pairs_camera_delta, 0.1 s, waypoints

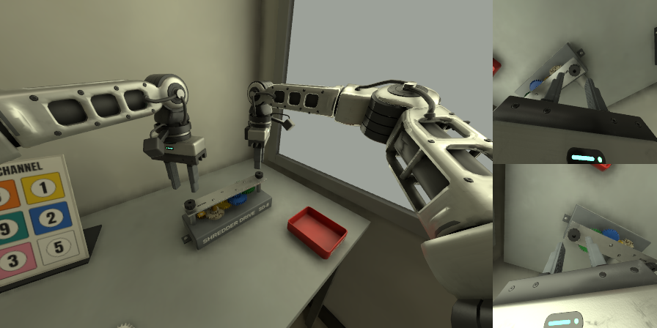R 42 -8 542, 0 88 47, -26 45 -85, 40. L -150 51 403, 0 89 46, -97 -12 22, 40. Base. Camera 413, 0 -88 -47

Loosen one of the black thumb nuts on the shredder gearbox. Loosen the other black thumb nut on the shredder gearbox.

R: position x=+2 y=+37 z=+21 rotation rx=+0.0 ry=+3.5 rz=+1.9 | L: position x=+1 y=+37 z=+23 rotation rx=+0.1 ry=+7.2 rz=+3.8 | base forward=+0 left=+0 turn_left=+0.0
